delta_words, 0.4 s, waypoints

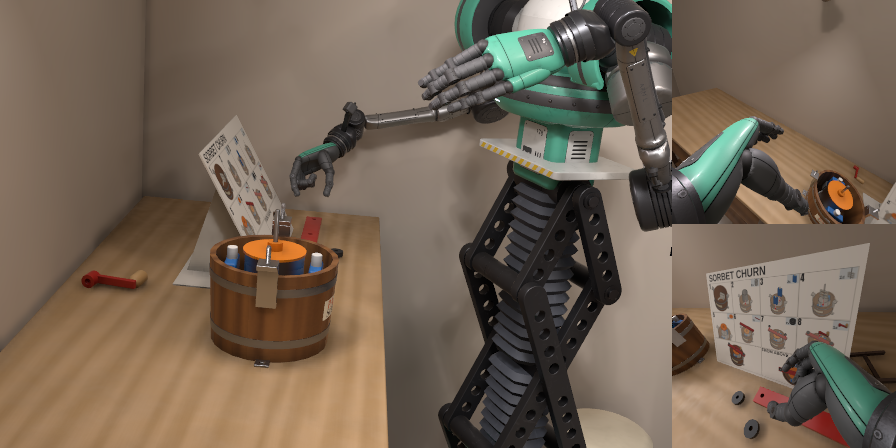R -11 519 1943, 9 68 -73, -100 5 -7, 32, tips 15 14 124, 15 79 126, 6 43 74, -10 40 66, -21 39 59. L 172 158 1187, -58 63 51, 70 6 71, 96, tips 15 12 123, 21 -106 124, 4 -106 125, -13 -107 122, -28 -104 102. Base. Camera 645, 2 29 96, 100 -8 0

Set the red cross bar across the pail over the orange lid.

R right 5 down 74 away 44 tipaway 9 cw 7 tipleft 3t500500501i500500500m500500500r500500500l499500500 L right 0 B500500500
